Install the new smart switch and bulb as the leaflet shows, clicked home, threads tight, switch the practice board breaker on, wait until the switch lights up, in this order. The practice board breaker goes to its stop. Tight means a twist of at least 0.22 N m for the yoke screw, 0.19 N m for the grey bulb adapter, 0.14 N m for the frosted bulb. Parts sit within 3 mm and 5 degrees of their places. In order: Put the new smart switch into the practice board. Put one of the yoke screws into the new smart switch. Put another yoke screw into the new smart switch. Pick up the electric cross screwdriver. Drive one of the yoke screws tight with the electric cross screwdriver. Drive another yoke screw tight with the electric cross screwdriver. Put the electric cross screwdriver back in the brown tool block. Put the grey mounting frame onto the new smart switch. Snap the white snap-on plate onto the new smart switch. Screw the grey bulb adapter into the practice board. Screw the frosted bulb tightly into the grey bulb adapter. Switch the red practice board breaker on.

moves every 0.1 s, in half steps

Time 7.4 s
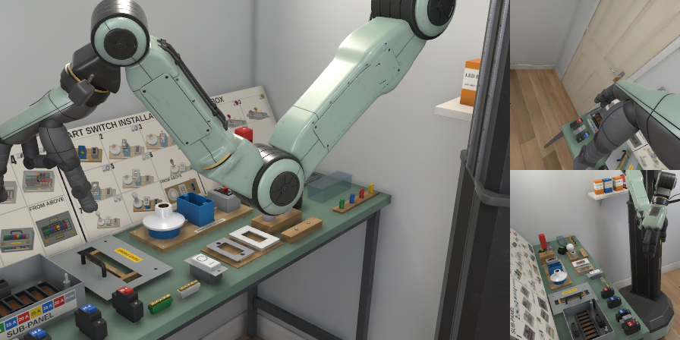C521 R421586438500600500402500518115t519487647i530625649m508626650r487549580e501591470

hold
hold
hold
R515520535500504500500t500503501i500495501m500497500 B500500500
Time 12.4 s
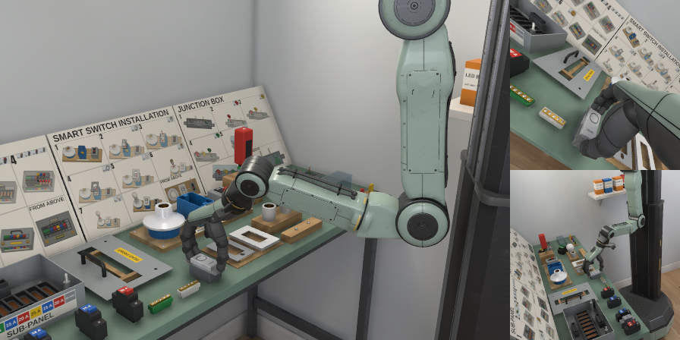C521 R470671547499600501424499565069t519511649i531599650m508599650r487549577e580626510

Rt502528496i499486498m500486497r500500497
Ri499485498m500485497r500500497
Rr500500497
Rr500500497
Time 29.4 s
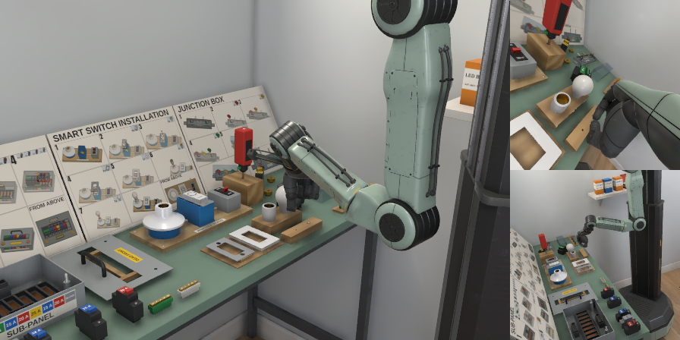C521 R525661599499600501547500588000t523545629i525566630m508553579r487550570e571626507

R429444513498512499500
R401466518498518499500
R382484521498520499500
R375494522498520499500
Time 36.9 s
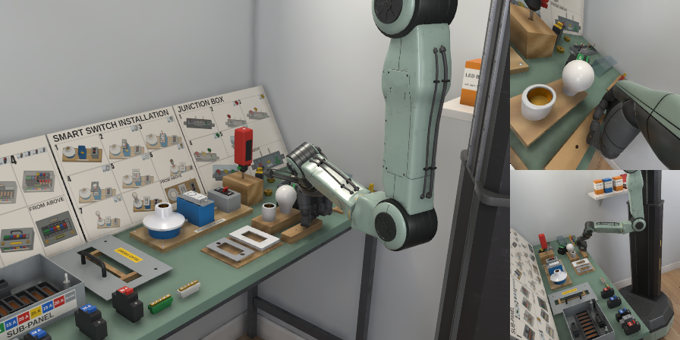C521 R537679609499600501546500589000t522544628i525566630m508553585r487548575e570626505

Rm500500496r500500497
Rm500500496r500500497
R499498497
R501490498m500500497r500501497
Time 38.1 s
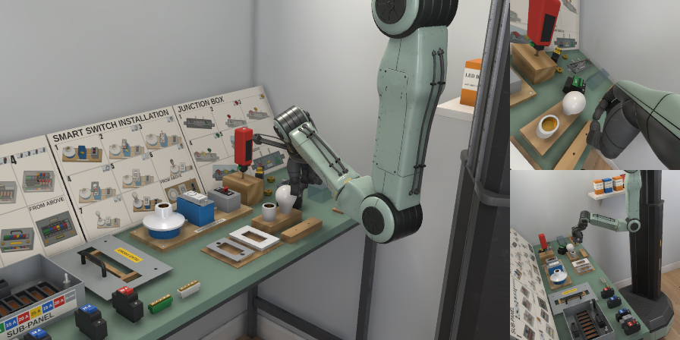C521 R527656611500600501549500587000t522544628i525566630m508554578r487551569e565627514

R386480521498514499500
R379492522500514500500
R378498519499514502500
R378498519499514502500
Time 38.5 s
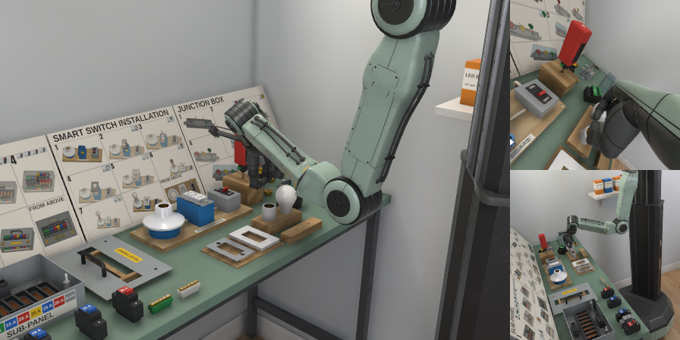C521 R501655615500600500559500581000t522544628i525566630m508554578r487551569e549624530

R378498521499514502500
R378498519499514502500
R385498518499514502500
R394498517499512502500
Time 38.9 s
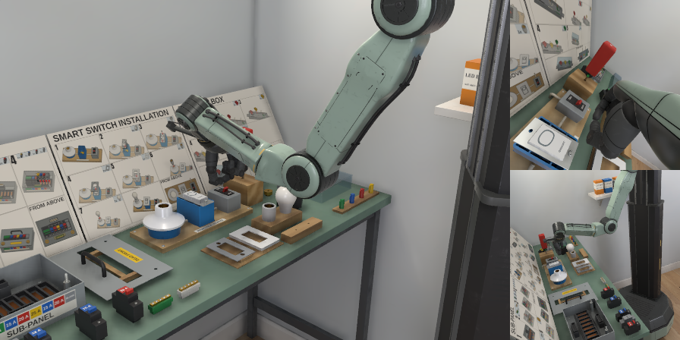C521 R475655620500600500568500574000t522544628i525566630m508554578r487551569e527615542

R404498515499510502500
R413498515499510502500
R420498513499510502500
R434510511501508503500
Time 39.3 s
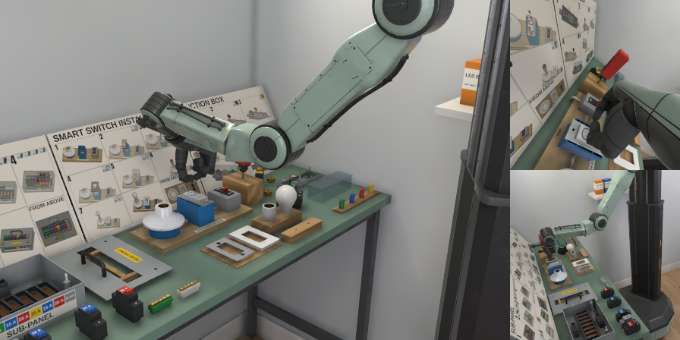C521 R456655623500600500573500568000t522544628i525566630m508554578r487551569e510602551

R453530508
R474534504500502500500
hold
R500504500501500503500
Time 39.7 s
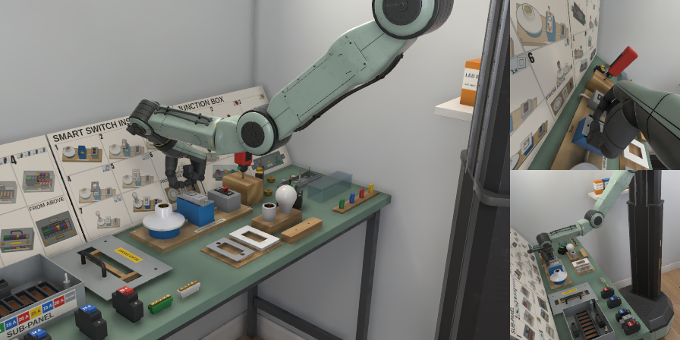C521 R451660624501600500574500567000t523544628i525566630m508554578r487551569e503595554

hold
hold
R500504500
R501512503
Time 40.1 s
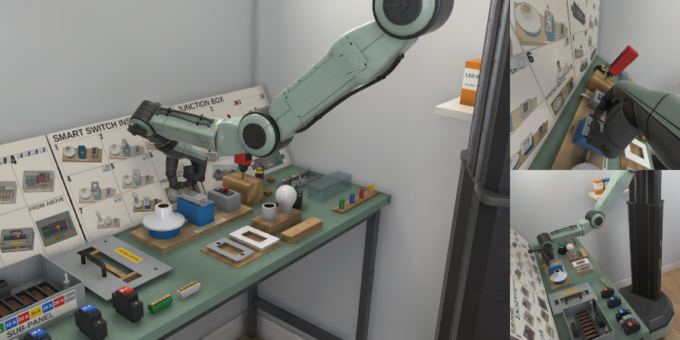C521 R451661624500600500574500567000t523544628i525566630m508554578r487551569e503596553

R501516503
R500516500
R500516500
R500514500
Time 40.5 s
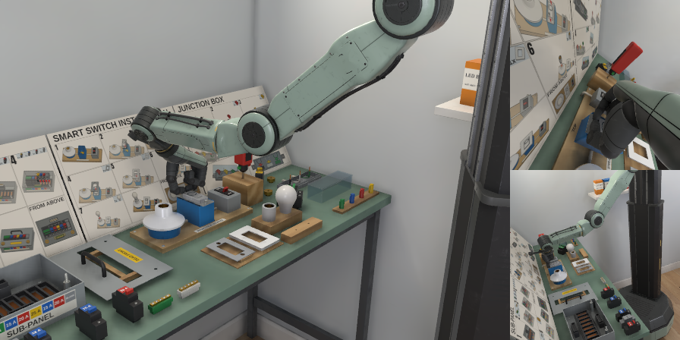C521 R451664624500600500574500567000t522544628i525566630m508554578r487551569e503595554

hold
R500504500
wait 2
R500502500t500501500i500498499
Rt500500501i500499500
Rt500499500i500501500
hold
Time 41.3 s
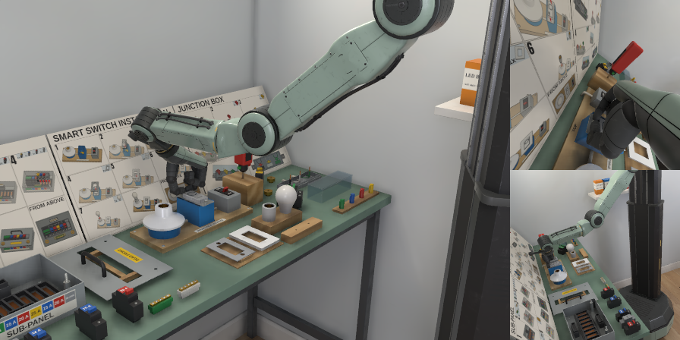C521 R451664624500600500574500567000t522544628i525566630m508554578r487551569e503595554

Rt500498500i500502500
R500494500t500498500i500502500
R500466500t500494500i499506500m500500501
R501444498t500491500i498510500m500499506r500498505
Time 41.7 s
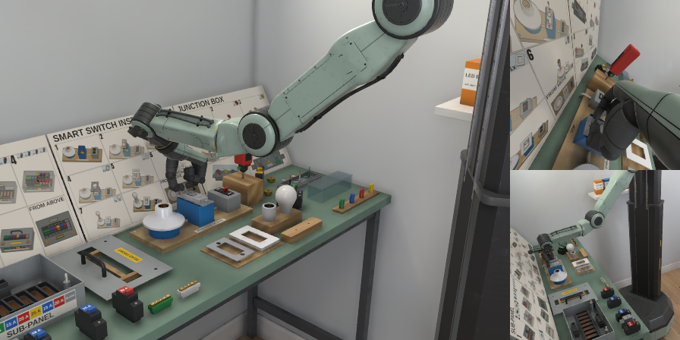C521 R451660624499600500574500567004t522540628i525571630m508554578r487551569e503596554

R501458498t500493500m500499508r500498507
R500486500m500499508r500498508
Rm500500506r500499506
hold
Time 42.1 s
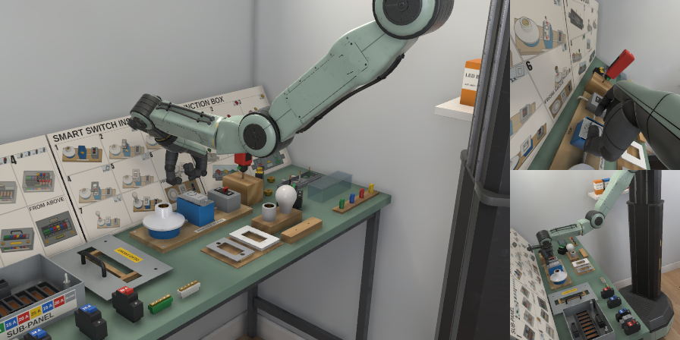C521 R451656624500600500574500567012t522534628i523578630m508552588r487548578e504596553

Rt500500501i500501501
Rt501497505i500504506m499500506
Rt500485516i500519517m498506527
Rt501468520i502536519m498533552
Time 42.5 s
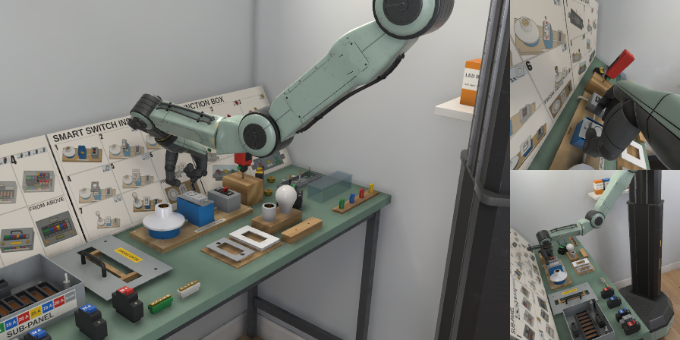C521 R451656624500600500574500567019t523530635i523584639m507552597r487548579e504596553

R500500500t499464515i505539511m500560552
Rt499468504i505526502m502561533r500500501
Rt497482498i506511498m501543509
Rm501521501
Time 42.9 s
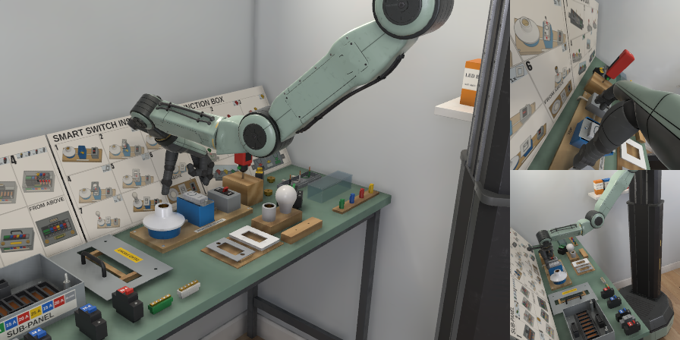C521 R451656624500600500574500567111t521490648i529624649m508616650r487548580e504596553

hold
R500496500t499505501i501501500m500497500
R500474500t500509501i500499499m500491500
R500450500t500512501i500495499m500488500
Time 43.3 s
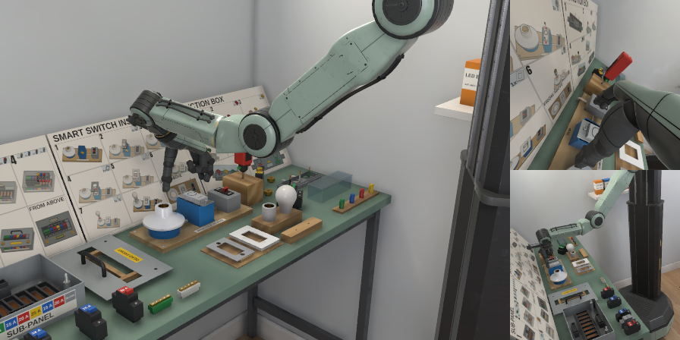C521 R451652624500600500574500567106t520494649i531619651m508618650r487548580e504596553

R501458498t500511500i500491499m500489500
Rt499511500i500490500m500489500
R500500500t499511500i500490500m500489500
Rt500511500i500490500m500489500
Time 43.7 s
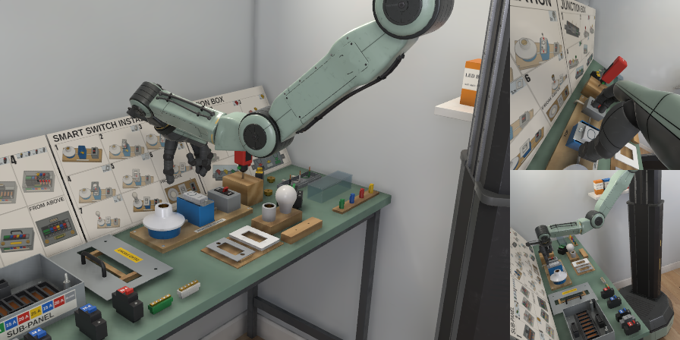C521 R451649624500600500574500567079t519508649i531607650m508604650r487548580e504596553

Rt500505500i500489500m500495500
Rt500504500i500496500m500495500 B493500500
Rt500503500i500496500 B480500500
Rt500507500i500498500m500496499r500500499 B466500500
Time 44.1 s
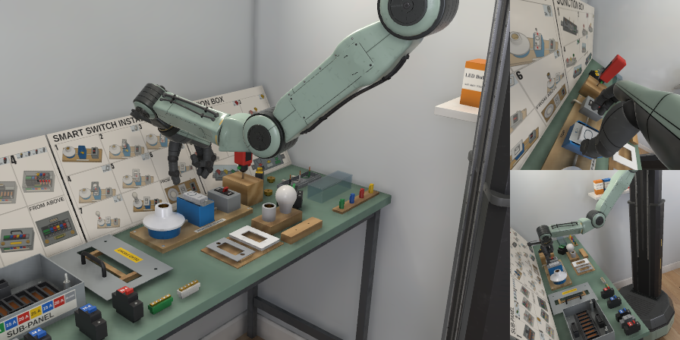C521 R456649623500600500574500567066t519514649i531599650m508598650r487548580e507596553

Rt500499500i500499500m500499500r499500500 B457500500
Rt500501500i500499500m500499500r500500499 B453500500
Rt500498500m500501500r500500501 B455500500
B461500500
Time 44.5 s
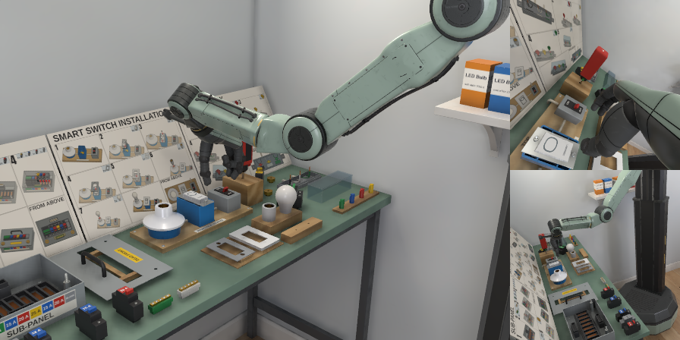C521 R477648619499600500574500567064t519515649i531598650m508597650r487548580e527596549

B473500500
B488500500
Rr500500499
hold
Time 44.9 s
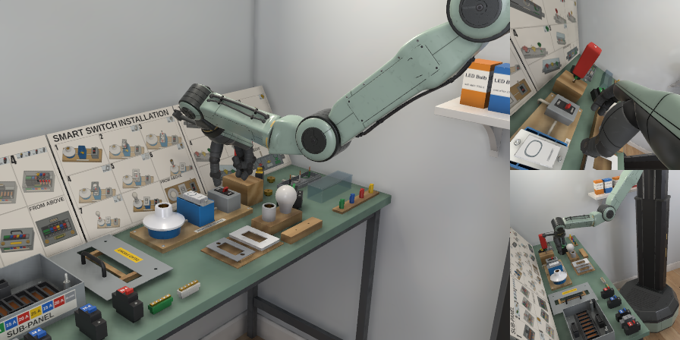C521 R481649618499600500574500567064t519514649i531598650m508598649r487548580e534596548

hold
hold
hold
hold
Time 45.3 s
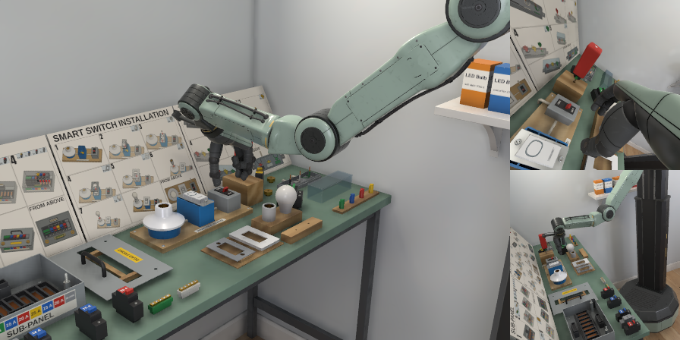C521 R481648618499600500574500567064t519514649i531598650m508598649r487548579e533596548

hold
R497466501
R501426503500496500500
R503406508500490500500
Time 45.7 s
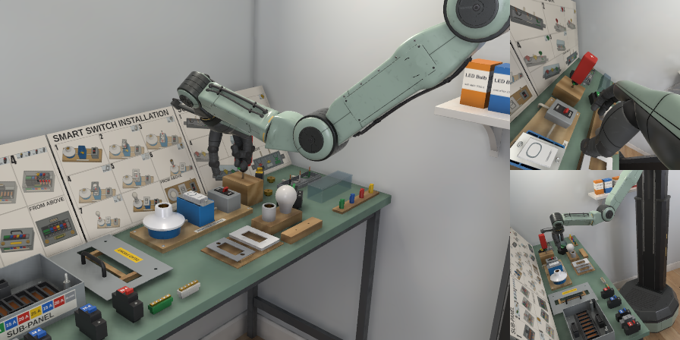C521 R481638619499600500573500569064t519514649i531598650m508598649r487548579e533596548

R506408516500482500500
R506416531500466500500
R507434544499452497500
R510458552499444497500
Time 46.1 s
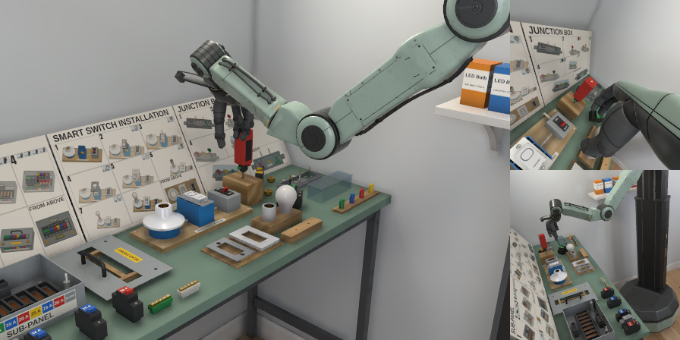C521 R482621627500600500550500586064t519514649i531598650m508598649r487548579e535596551

R514478554500440500500
R514492554502438501500
R511500555502438501500
R510502557500438500500
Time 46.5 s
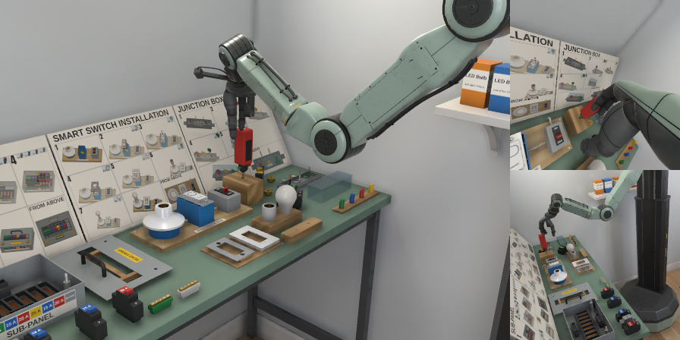C521 R485620639501600500505500600064t519514649i531598650m508598649r487548579e543600555

R510502557499438502500
R512502558501438503500
R513502556501438503500
R511502555501438503500
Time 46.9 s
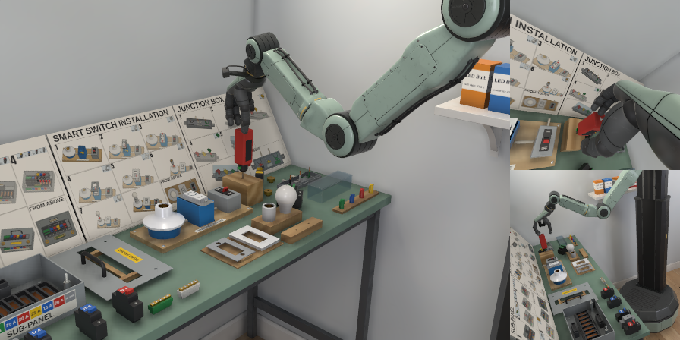C521 R488620651501600500459500591064t519514649i531598650m508598649r487548579e551599563

R511502555499440502500
R510502548499448502500
R508502536501460503500
R505502519501478503500
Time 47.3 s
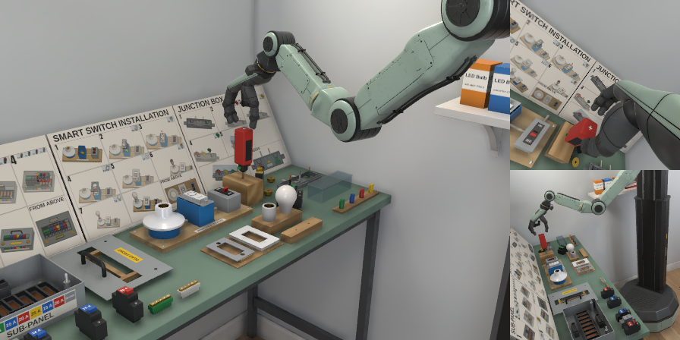C521 R490620661501600500430500571064t519514649i531598650m508598649r487548579e555594573

hold
R499498497499500502500
R499500497
R500504500t500502500i500498500m500499500
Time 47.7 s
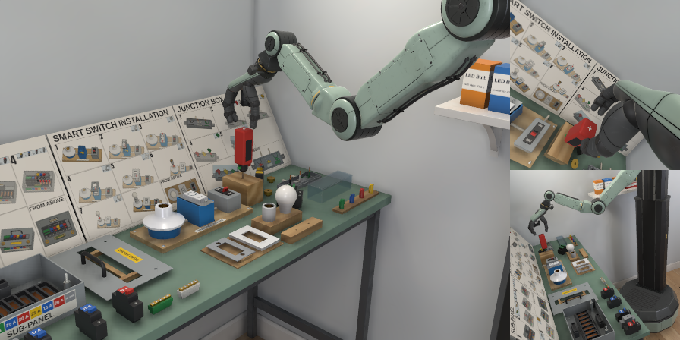C521 R490620661500600500429500570064t519514649i531598650m508598649r487548579e556593574

R504524502500498500500t500501500i501500500m500500501
R506544502499494502500t501510500i500495500m500496500r500500499
R504552502t500501500i500499500m500499500r500500501
R502552501t500501500
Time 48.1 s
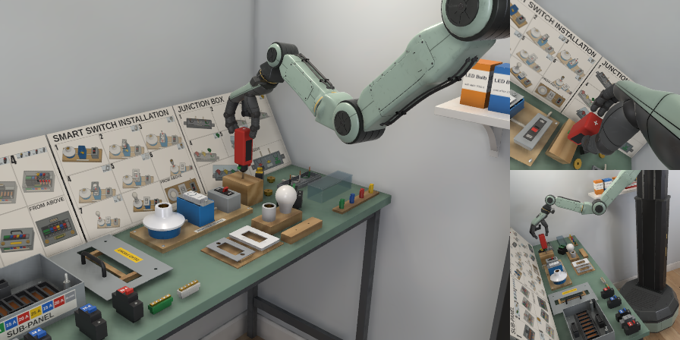C521 R490629661499600500427500568057t520519649i531595650m508596650r487548580e557595573

R501548498t500498500i500499500m500498500r500500501
R501542498
R500522500
R500508500
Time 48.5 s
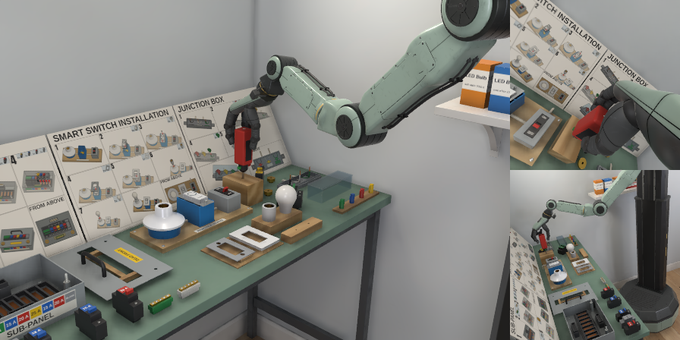C521 R490637661499600499427500568057t520518649i531594650m508594650r487548580e558597571

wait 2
Rt500502500i500498500m500499500
Rt500505500i500495500m500495500
Ri500495500
Rt500505500i500494500m500495500
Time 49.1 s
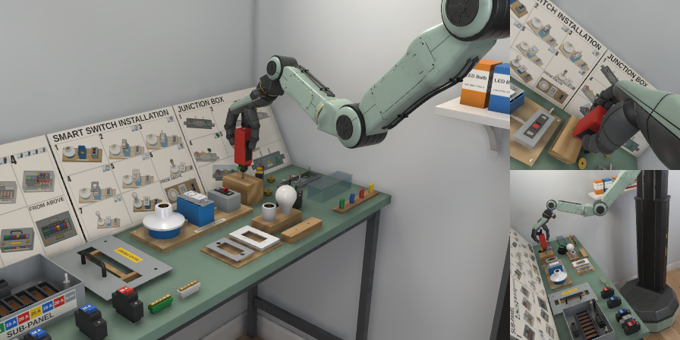C521 R490637661499600500427500569049t520522649i531590650m508590650r487548580e558597571

Rt500504500i500494500m500495500
Rt500504500i500494500m500495500
Rt499504500i500494500m500495500
Rt499505500i500499500m500495500
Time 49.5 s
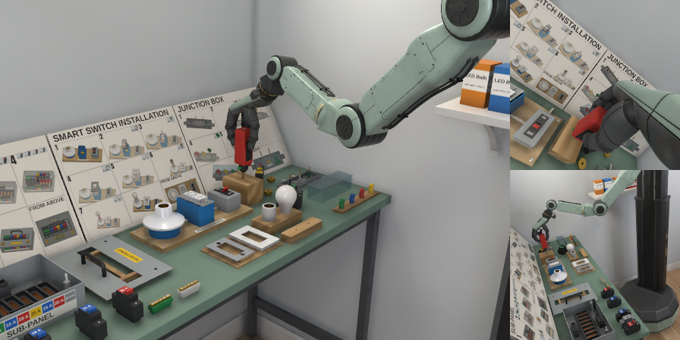C521 R490637661499600500427500569040t520525649i531583650m508584650r487548580e558597571

Rt500508498i499496499m500497499r500500499
Rt502525493i498488496m500490496r500500497
Rt504540486i498479494m500482493r500500496
Rt505544484i498477493m499480492
